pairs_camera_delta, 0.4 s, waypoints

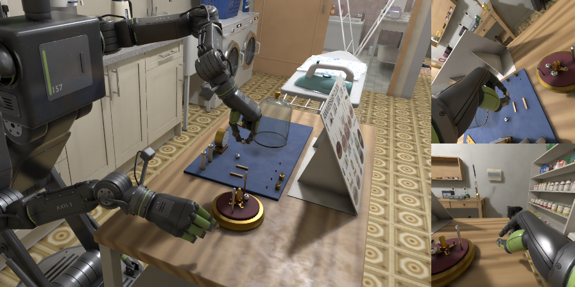R -11 177 768, 69 50 52, 62 -6 -78, 0, tips 15 37 124, 16 57 126, 6 44 75, -10 40 66, -21 39 59. L 79 -14 980, -3 81 59, -96 -18 20, 4, tips 15 -33 124, 16 -59 126, 7 -45 62, -10 -42 56, -22 -42 51. Base. Camera 596, 6 -88 -47

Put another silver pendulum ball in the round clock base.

R: position x=+0 y=+0 z=+0 grip=+1 thumb thumb_x=+0 thumb_y=+0 thumb_z=+0 index index_x=+0 index_y=+0 index_z=+0 middle middle_x=+0 middle_y=+0 middle_z=+0 ring ring_x=+0 ring_y=+1 ring_z=+0 little little_x=+0 little_y=+0 little_z=+0 | L: position x=-25 y=+52 z=-102 rotation rx=-1.4 ry=+15.8 rz=+8.4 grip=-4 thumb thumb_x=+1 thumb_y=-12 thumb_z=-3 index index_x=+2 index_y=+12 index_z=-4 middle middle_x=+0 middle_y=+0 middle_z=+0 ring ring_x=+0 ring_y=+0 ring_z=+1 little little_x=+1 little_y=+0 little_z=+1 | base forward=+0 left=+0 turn_left=+0.0
